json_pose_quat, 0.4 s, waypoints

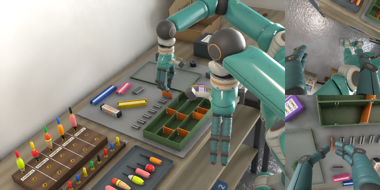R 527 -167 846, 3 6 -100, 33 94 7, 12, tips 0 -15 145, 12 14 147, -12 15 146. L 267 337 1058, 0 0 -100, 0 -100 0, 126, tips 0 75 145, 12 -74 147, -12 -74 147. Base. Camera 220 986 1626, 28 -78 -56, -96 -28 -9
{"right": {"position": [0.527, -0.167, 0.846], "rotation": [0.007, 0.167, 0.985, 0.033], "gripper": 0.012, "thumb": [0.000, -0.015, 0.145], "index": [0.012, 0.014, 0.147], "middle": [-0.012, 0.015, 0.146]}, "left": {"position": [0.267, 0.337, 1.058], "rotation": [0.000, 1.000, 0.000, 0.000], "gripper": 0.126, "thumb": [0.000, 0.075, 0.145], "index": [0.012, -0.074, 0.147], "middle": [-0.012, -0.074, 0.147]}, "base": [0.000, 0.000, 0.000]}

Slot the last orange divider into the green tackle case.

{"right": {"position": [0.526, -0.165, 0.838], "rotation": [0.008, 0.167, 0.985, 0.033], "thumb": [0.000, -0.014, 0.145], "index": [0.012, 0.014, 0.146], "middle": [-0.012, 0.013, 0.146]}}
